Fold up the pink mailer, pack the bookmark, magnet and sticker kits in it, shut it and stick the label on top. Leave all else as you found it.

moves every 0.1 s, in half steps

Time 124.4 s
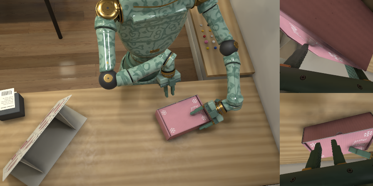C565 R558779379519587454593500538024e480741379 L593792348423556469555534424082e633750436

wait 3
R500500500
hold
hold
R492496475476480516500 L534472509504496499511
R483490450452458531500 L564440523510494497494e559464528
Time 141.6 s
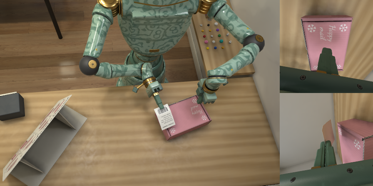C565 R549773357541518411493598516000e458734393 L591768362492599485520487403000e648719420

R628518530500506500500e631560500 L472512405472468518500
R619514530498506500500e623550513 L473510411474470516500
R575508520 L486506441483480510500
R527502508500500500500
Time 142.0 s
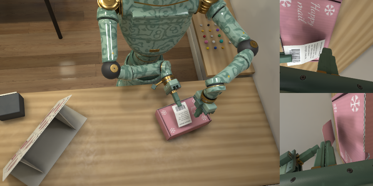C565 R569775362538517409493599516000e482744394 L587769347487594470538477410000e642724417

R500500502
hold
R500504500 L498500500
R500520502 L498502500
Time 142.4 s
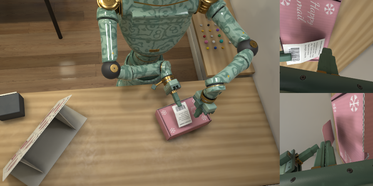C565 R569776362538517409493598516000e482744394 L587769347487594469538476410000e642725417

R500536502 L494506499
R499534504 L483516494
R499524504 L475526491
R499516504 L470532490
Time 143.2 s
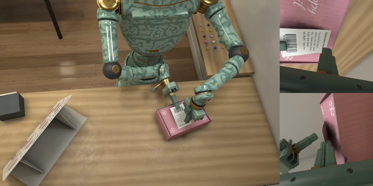C565 R569785363538517409493598516000e483749396 L577781343487594470537476410000e634730413

L488538498
L494538499
L494536499
L496522501
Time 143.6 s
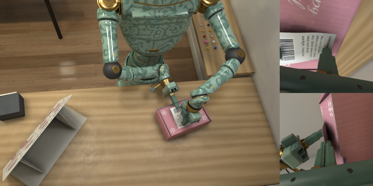C565 R569786363538517409493598516000e483749396 L575789342487594469537476410000e631735413

hold
hold
R499496504500500500511
R497492508500500500513
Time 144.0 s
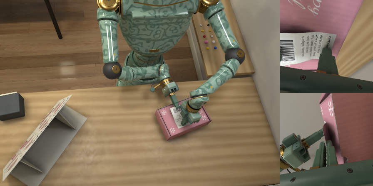C565 R569785363538517409493598516013e483749396 L575789342486594469537476410000e631735413

R491490521
R482490533
R467490527502500500500
R451490513502500502505e455492494
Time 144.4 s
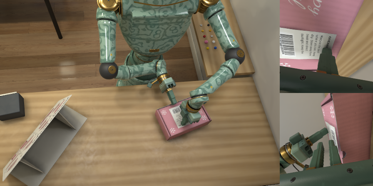C565 R563783368538518409493598517018e479751397 L575789342486594469537476410000e631735413

R432492493505500503500e438474489
R418490477507500503504e421460487 L502500500
R410490464508500503500e414450490 L502494500
R411488454508502503505e416440494 L500488500500500500512
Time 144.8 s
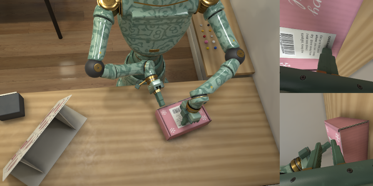C565 R546781363538524411491597522027e463743394 L575788342486594469537476410000e631735413

R413488442509502505500e421430497 L495474511
R418486437509500505503e428428502 L491464525502500498524
R434488447508500503500e440442506 L488472544513498492500
R452490462506500501500e459460508 L484488557527498488512
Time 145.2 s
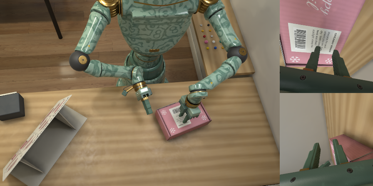C565 R530779351537530412489595528030e448729395 L573783349490596475538480409040e632731412

R473494482 L486508559540498484500
R491498493 L491520550544496482500
L496530531531496488500
L498534514513498494500
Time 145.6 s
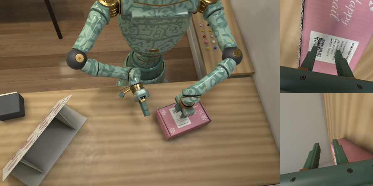C565 R528778349537531412488595528030e445726395 L572788357500600499539499408041e624728408

L501524506
R500498502
hold
hold
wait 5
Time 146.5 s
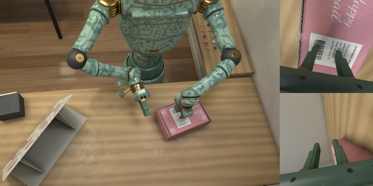C565 R528778349537531412488595528030e445726395 L572790358500600500539500408041e623730408

R498498500 L507462503500500500509
R493496497500500502513 L518428510500500500517
R482492490502500502500 L542428524
R474490486502500500512 L566452539502500500507
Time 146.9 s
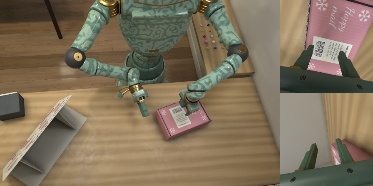C565 R526777348537532413488595529054e443725396 L578778361500600499539499408065e629724409

R469488482502500500500 L581466547
R465488481502500502512 L586470550500500500508
R465488481e475472510 L586470552
R465486481502500502513 L586470552502502500507
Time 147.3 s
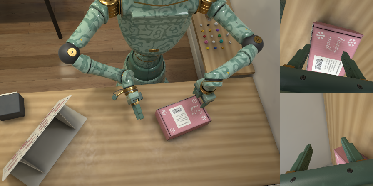C565 R519775344537533413487594530067e438720398 L593773370500600499539499408073e646719419

R465486481e472484516 L586470552
R467488482e469498521 L580472549502500500500
R478492489502500500500e478504515 L551482531
L520494513
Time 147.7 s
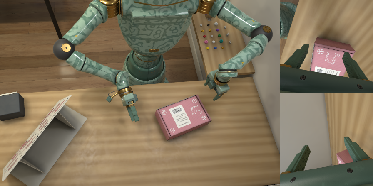C565 R513773341537534414487594532080e432718402 L609767380499600499539500408080e658716431

hold
L500500500
hold
hold
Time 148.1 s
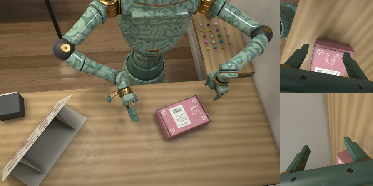C565 R513773340537534414487594532080e432718402 L609767380500600500539500408080e659716431

hold
hold
hold
hold
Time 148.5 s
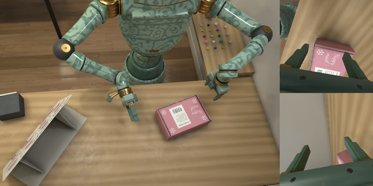C565 R513773340537534414487594532080e432718402 L609768380500600500539500408080e659716431

hold
hold
hold
hold
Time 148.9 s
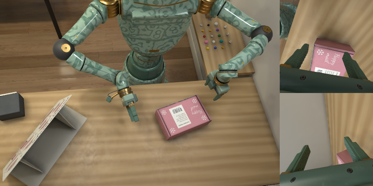C565 R513773340537534414487594532080e432718402 L609768380500600500539500408080e659716431

done
